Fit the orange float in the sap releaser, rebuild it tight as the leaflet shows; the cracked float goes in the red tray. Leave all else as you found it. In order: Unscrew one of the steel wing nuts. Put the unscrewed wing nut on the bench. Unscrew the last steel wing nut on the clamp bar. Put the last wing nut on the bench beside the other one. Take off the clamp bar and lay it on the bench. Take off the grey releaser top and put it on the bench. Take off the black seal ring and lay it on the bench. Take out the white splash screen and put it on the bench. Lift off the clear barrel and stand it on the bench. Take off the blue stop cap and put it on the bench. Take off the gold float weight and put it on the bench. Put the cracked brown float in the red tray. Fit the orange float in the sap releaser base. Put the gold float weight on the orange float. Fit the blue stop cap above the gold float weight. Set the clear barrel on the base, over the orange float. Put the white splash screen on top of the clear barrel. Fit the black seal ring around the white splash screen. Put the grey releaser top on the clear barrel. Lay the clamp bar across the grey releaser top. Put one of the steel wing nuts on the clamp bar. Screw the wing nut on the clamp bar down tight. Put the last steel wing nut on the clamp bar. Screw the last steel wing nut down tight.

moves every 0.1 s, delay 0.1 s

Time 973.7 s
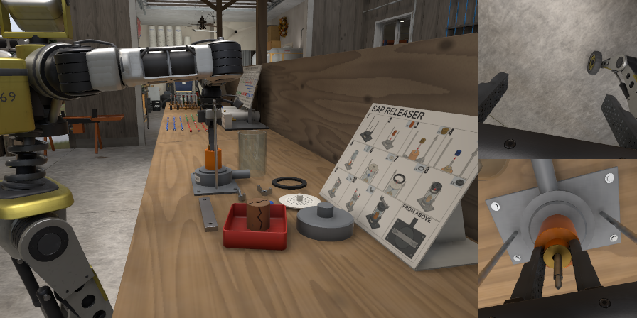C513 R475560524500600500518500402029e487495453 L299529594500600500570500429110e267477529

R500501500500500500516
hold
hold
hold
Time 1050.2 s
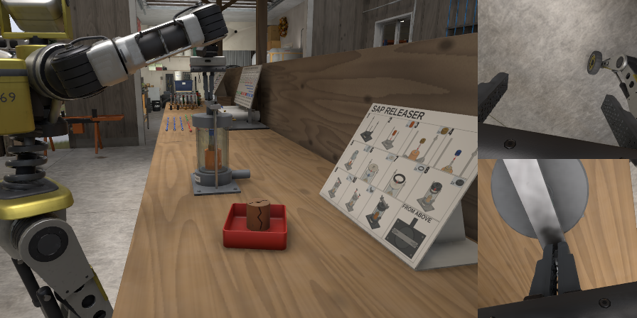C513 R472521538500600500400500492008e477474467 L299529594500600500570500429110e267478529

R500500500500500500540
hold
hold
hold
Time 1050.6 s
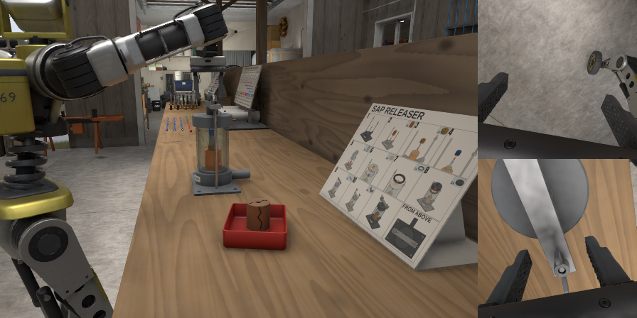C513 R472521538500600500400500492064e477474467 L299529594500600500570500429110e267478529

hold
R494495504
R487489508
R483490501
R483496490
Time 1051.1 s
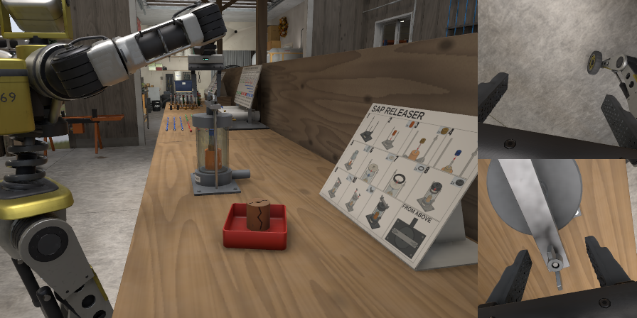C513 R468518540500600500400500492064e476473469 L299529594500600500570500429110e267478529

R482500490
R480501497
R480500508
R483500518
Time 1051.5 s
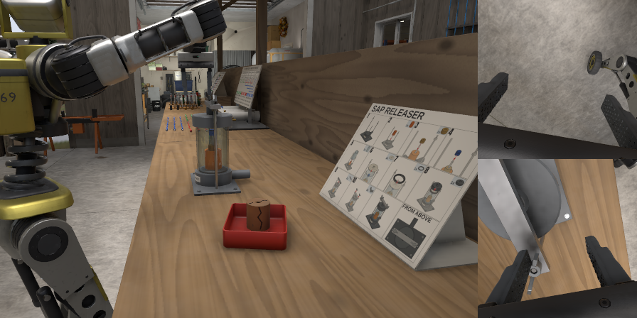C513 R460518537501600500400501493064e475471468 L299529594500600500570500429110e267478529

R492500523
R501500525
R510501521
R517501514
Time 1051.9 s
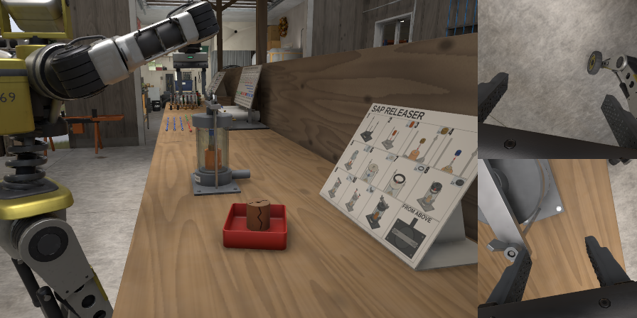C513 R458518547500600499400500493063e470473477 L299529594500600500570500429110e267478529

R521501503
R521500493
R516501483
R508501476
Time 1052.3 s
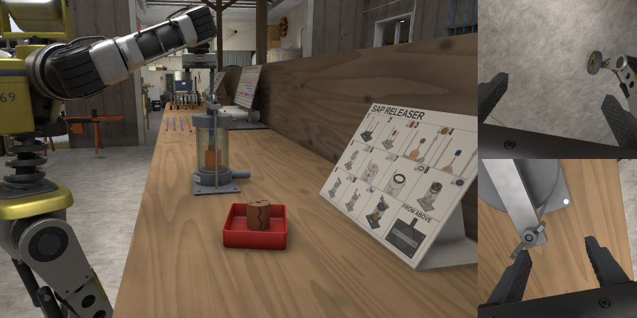C513 R466518547500600500400500492063e473474474 L298529594500600500570500429110e267478529

R499500474
R490499478
R483499488
R480500498
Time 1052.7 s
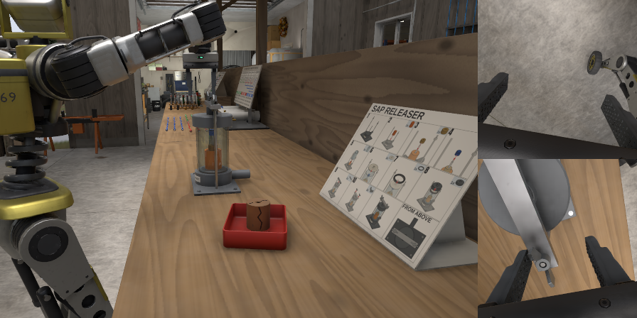C513 R464518537501600500400501492064e477473467 L299529594500600500570500429110e267478529

R480500509
R484500518
R492501523
R501501525
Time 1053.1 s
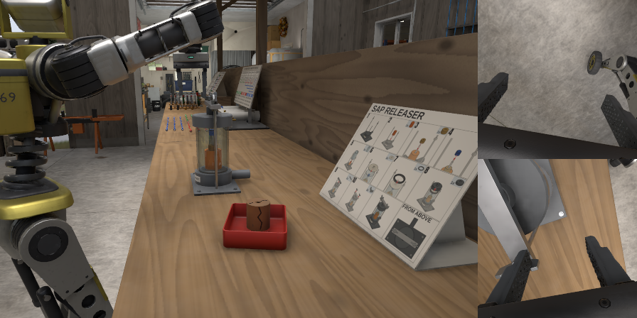C513 R458518542501600500400501493064e473472473 L299529594500600500570500429110e267478529

R510501521
R518500513
R521500501
R520501491
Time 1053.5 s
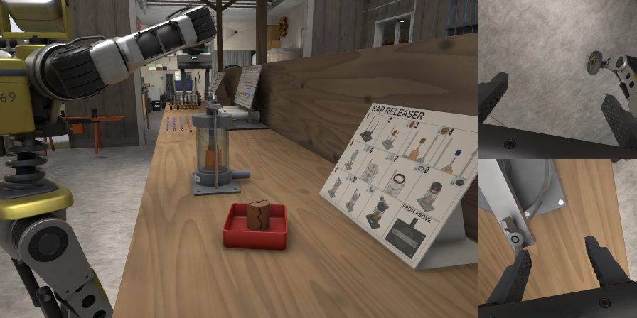C513 R462518549500600500400500492063e471474478 L298529594500600500570500429110e267478529

R515501482e511496481
R508501476
R498500475
R489499478
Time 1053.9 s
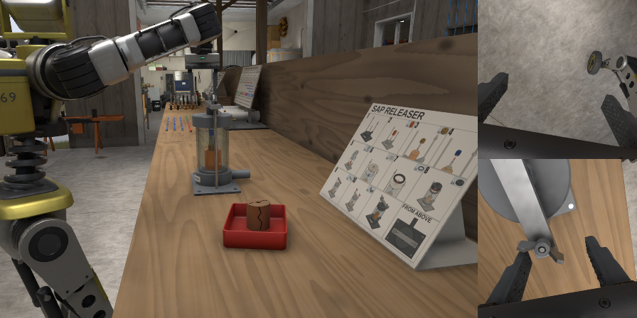C513 R467519541500600500400500492064e476473469 L299529594500600500570500429110e267478529

R483500488
R480500499
R480500510
R484500519
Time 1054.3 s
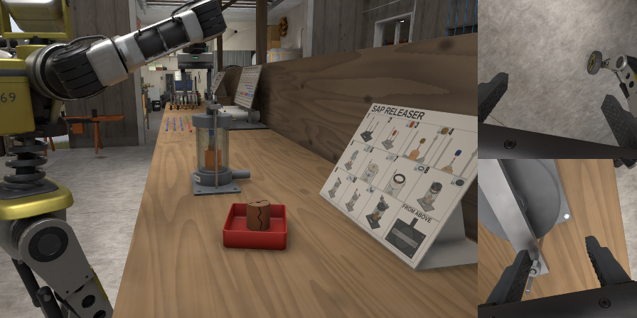C513 R460519538501600500400501492064e475472469 L299529594500600500570500429110e267478529

R493500524
R502500525
R511500520
R518501512
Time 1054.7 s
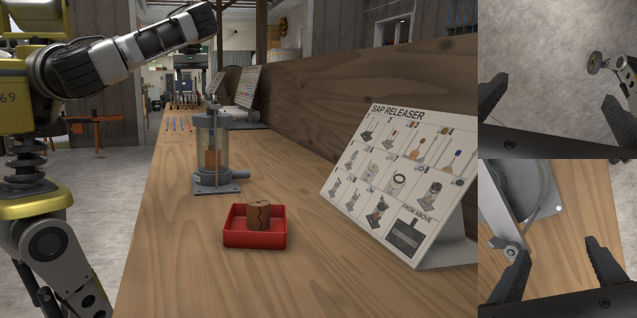C513 R458519547500600500400500492063e470473477 L298529594500600500570500429110e267478529

R521501501
R520501491
R515501482
R507500475
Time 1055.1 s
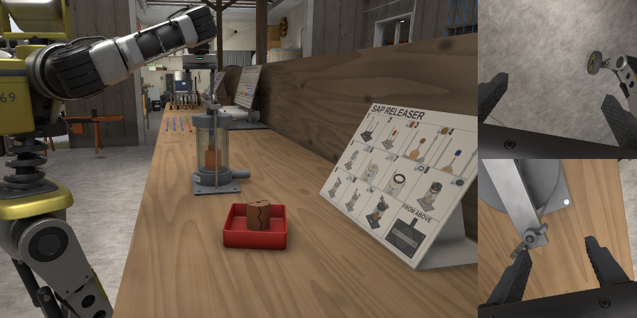C513 R466519547500600500400500492063e473474474 L298529594500600500570500429110e267478529

R500500476
R494499482
R491499489
R490500494
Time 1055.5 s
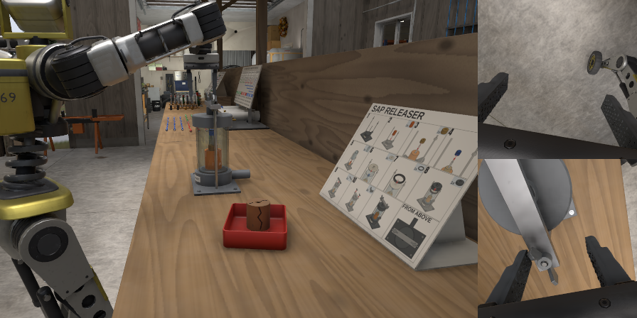C513 R466519538501600501400501492065e477473467 L299529594500600500570500429110e267478529

R491500497
R491500498
hold
R492500498
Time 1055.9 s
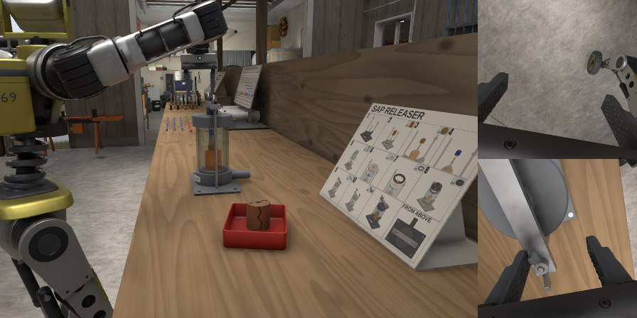C513 R465519537502600501400502493066e477473466 L299529594500600500570500429110e267478529

hold
hold
R502499506
R510496512
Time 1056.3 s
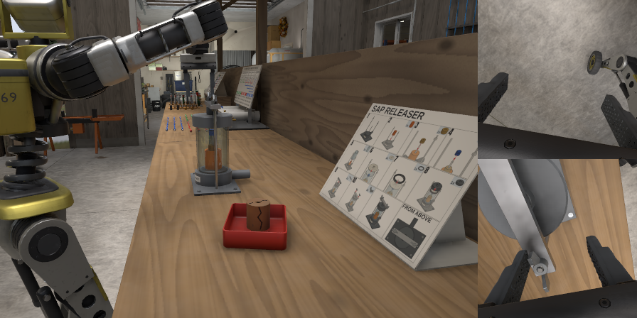C513 R465519537502600500400502492065e476473467 L299529594500600500570500429110e267478529

R510490510
R503485503
R492483494
R482485486500500500511
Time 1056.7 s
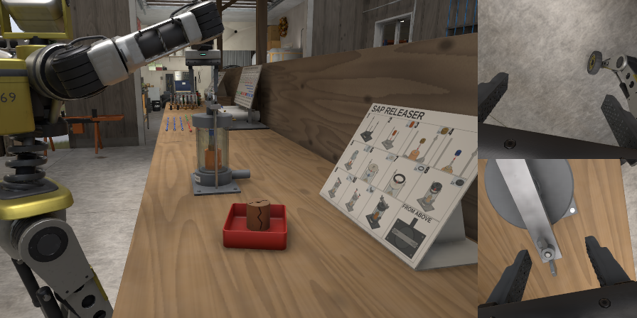C513 R467514540500600500400500492064e475471469 L299529594500600500570500429110e267478529

R472488479e502487484
R465490474e502486481
R462490471
R461489471
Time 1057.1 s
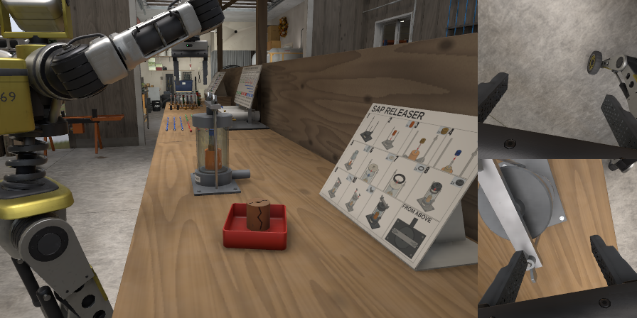C513 R454509530501600500400501492075e476466462 L299529594500600500570500429110e267478529

R463490472
R465491474
R473493480
R483495487
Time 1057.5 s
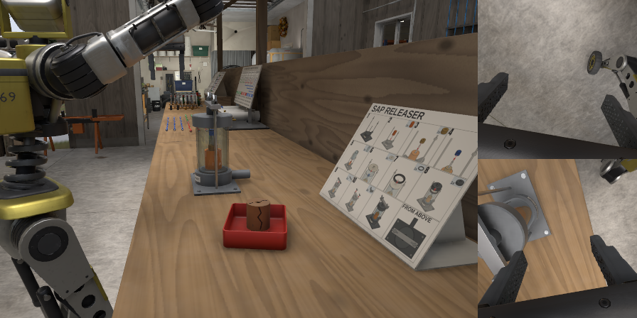C513 R439505519501600500400501492075e475461457 L299529594500600500570500429110e267478529

R492498494
hold
hold
hold
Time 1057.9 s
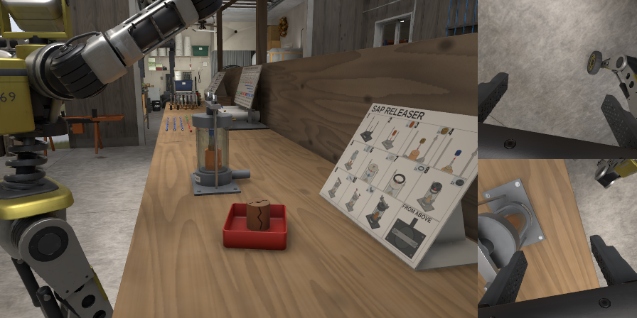C513 R436504516500600500400500492075e475461457 L299529594500600500570500429110e267478529

hold
hold
hold
hold
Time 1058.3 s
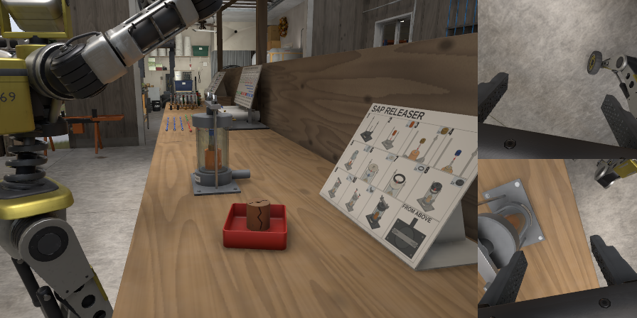C513 R436504516500600500400500492075e475461457 L299529594500600500570500429110e267478529

hold
hold
hold
hold
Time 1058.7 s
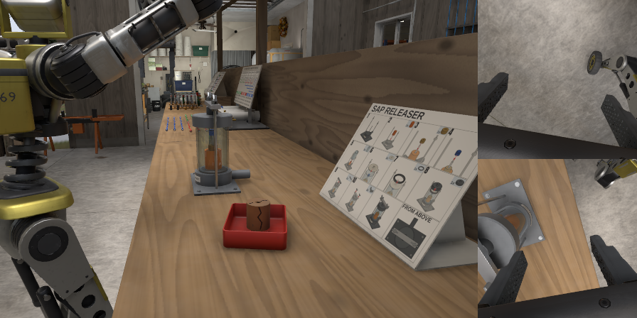C513 R436504516500600500400500492075e475461457 L299529594500600500570500429110e267478529

done
